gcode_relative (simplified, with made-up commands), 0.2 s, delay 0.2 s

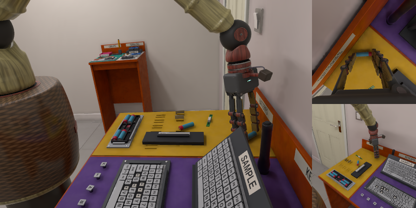R 731 -310 32, 7 -19 -98, -95 -31 -1, 54. Camera 346 -828 394, 20 90 -39, 96 -25 -11

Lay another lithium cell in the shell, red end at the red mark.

G91 G1 X-3.1 Y2.2 Z16.6 A0.1 B0.1 C-1.0 S48.2
